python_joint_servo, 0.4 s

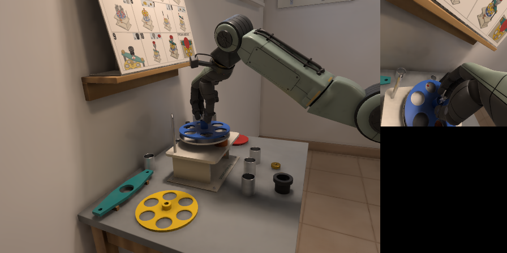R joints 23 16 108 -21 -90 30, 581 -277 182, 3 -2 -100, 52 -86 3, 25, tips 19 34 148, 31 79 150, 9 79 149, -14 51 74. Torso joints 657. Camera 500 439 397, 17 -93 -32, -99 -15 -6
arm.servo_j([0.406, 0.272, 1.888, -0.361, -1.577, 0.517])
arm.gripper.move(0.025)
arm.move_thumb(0.019, 0.034, 0.148)
arm.move_index(0.031, 0.079, 0.150)
arm.move_middle(0.009, 0.079, 0.149)
arm.move_ring(-0.014, 0.051, 0.074)
torso.move(0.657)

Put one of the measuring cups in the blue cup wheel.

arm.servo_j([0.425, 0.307, 1.975, -0.370, -1.696, 0.480])
arm.gripper.move(0.028)
arm.move_thumb(0.019, 0.031, 0.149)
arm.move_index(0.031, 0.081, 0.150)
arm.move_middle(0.009, 0.081, 0.150)
arm.move_ring(-0.014, 0.049, 0.079)
